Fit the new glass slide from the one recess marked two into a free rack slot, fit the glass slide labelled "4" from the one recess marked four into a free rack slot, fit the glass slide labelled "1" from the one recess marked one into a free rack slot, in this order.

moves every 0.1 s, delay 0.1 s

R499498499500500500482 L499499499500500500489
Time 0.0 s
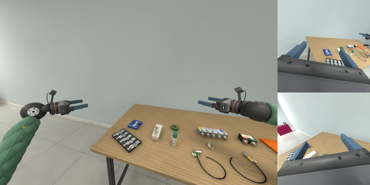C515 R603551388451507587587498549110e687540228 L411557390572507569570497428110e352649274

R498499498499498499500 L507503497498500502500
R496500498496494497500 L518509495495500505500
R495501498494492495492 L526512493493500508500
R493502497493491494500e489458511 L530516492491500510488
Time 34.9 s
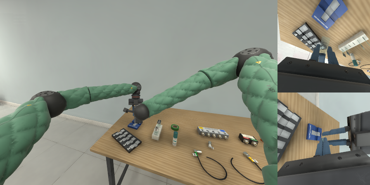C516 R494589405482555582499417556000e612496345 L494592409501594466600500502025e403539338

L499499499500500500506
hold
hold
L499496499
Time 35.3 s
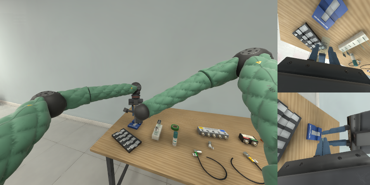C516 R494589405482555581499417556000e612496345 L494592409501594466600500502031e403539338

L499483504501501499500
R501498499499501500500 L498471508502502499500
R509498499495502502500 L493474505505506498500
R518497498490504504500 L488485500509510497500
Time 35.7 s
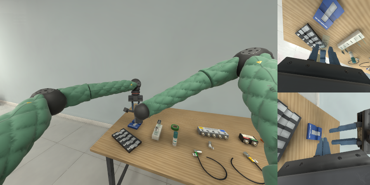C516 R494589405483557581500418557000e612496344 L493585412501595468600499500031e404536338

R523496498486505504500 L486492498511512496500
R523496497485506504500e525507489 L486497496511513495500
R524497497484506504500 L486501495511513495500
R524497498485506504500 L486502495511512496500
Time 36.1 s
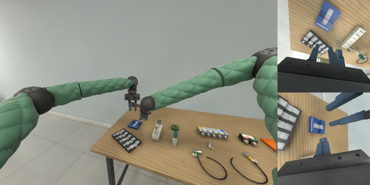C516 R505588404485571568510432573000e623497338 L487582411503599484598494480031e394533334

R524496498485506505500 L487502495511512496500e476504491
R524496497485506505500 L487501494511512495500
R524496497485506504500 L487501494510512496500
R524496497484505504500 L487502495510511496500
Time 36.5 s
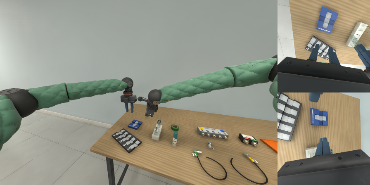C516 R516588404484584552522452585000e634500332 L482584409507600500592493462031e381534329

R524496498484505504500 L490501495508510496500
R523496497485506504500 L492501496506508497500
R523495497485506504500e515518497
R524496497485506505500
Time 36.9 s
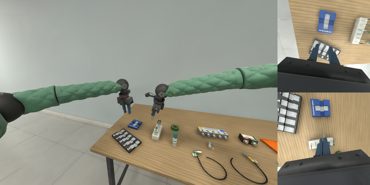C516 R526586403482593532532475591000e644505327 L478585408513599509586494449031e372537325

R524501497485506505500 L500498499500500500500
R521507497486505504500
R514519497490503502500
R507530498495502501500
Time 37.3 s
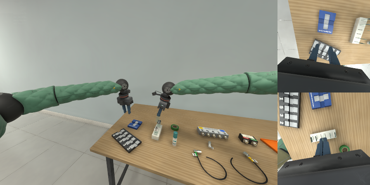C516 R536589402477596513540497592000e651513324 L478585408513599510585494448031e371537325

R502527499
R500518499e496509510 L499498498
R499509498
hold
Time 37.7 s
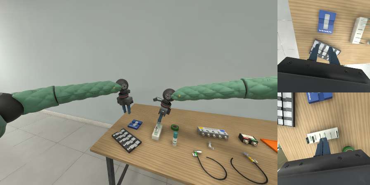C516 R537600402476597511541500591000e652518325 L478585408513599509585494448031e371537324

hold
L499499499
R500499499
hold
hold
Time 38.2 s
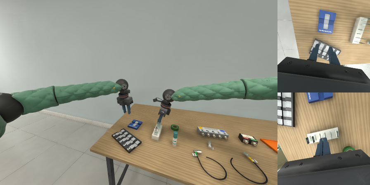C516 R537600402476597511541500591000e652518326 L478585408513599509585494448031e371537324

R500499499
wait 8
R499499500
R499500501499500499500
R499501502
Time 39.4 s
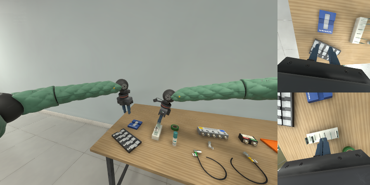C516 R537601402477597511541500591000e652518326 L478585408513599509585494448031e371537324

R498502502499499499500
R499502501
R499501500500500499500
R499501499500500498500
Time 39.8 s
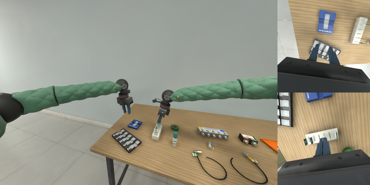C516 R537602403478597509540501592000e650518327 L478585408513599509585494448031e371537324

R499501498499500497500
R498501499498500496500
R497502500498500496500
R497503500499500496500
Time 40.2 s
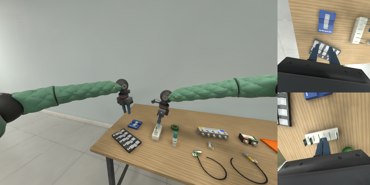C516 R536604404482598507540501592000e647516329 L478585408513599509585494448031e371537324

R498504499499500497500
R499504499
R500503499
R500503499
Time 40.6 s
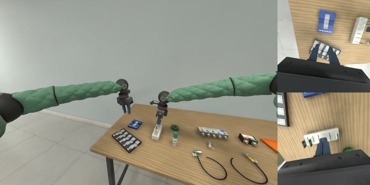C516 R536606404486599506540501592000e644514332 L478585408513599509585494448031e371537324

R499504499
R499504499
R500503499
R500502498
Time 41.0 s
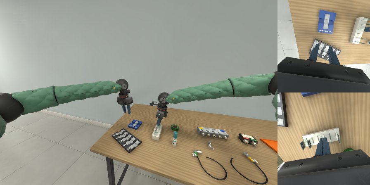C516 R536608404486599506540501592000e644514332 L478585408513599509585494448031e371537324

hold
R499499499
hold
hold
hold
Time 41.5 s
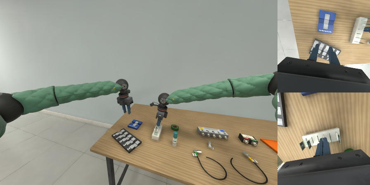C516 R536609404486599506540501592000e643515333 L478585408513599509585494448031e371537324

R500499499500500500513
hold
hold
hold
R499492499
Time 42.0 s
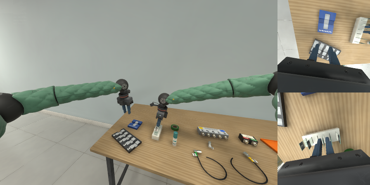C516 R536609404486599505540501592013e644515333 L478585408513599509585494448031e371537324

R499480498e498499501
R500469495e500496497
R501462490e503493493
R501461480e506492489
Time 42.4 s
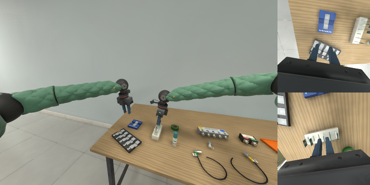C516 R536602403486599506540501592013e645513330 L478585408513599509585494448031e371537324

R502468468e511496486
R503475464500500500532e513499485
R503481469e510500488
R502487479e505501494
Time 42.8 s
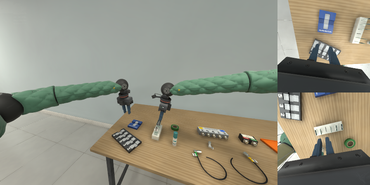C516 R537589392486599506540500591013e651511322 L478585408513599509585494448031e371537325

R500494490e499501501
hold
hold
hold
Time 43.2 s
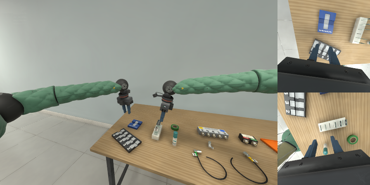C516 R538585386486599506540501591045e653511319 L478585408513599509585494448031e371537325

hold
R500498499
hold
hold
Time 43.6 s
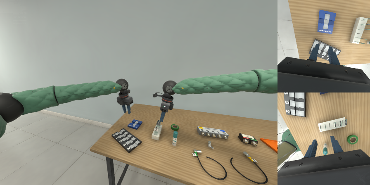C516 R538585387486599506540501592045e653511319 L478585408513599509585494448031e371537325

hold
hold
hold
R498498498
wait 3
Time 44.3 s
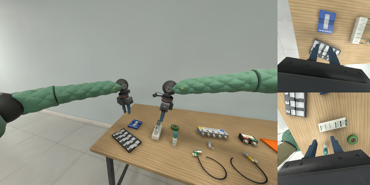C516 R538585386486599506540501591045e653511319 L478585408513599509585494448031e371537325

hold
hold
hold
hold
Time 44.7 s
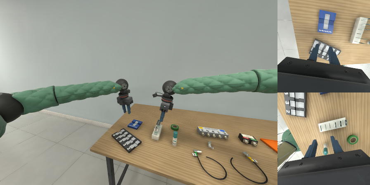C516 R538585386486599506540501591045e653511319 L478585408513599509585494448031e371537325

hold
hold
hold
hold
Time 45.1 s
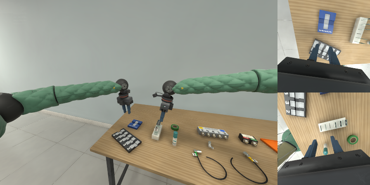C516 R538585386486599506540501591045e653511319 L478585408513599509585494448031e371537325

done
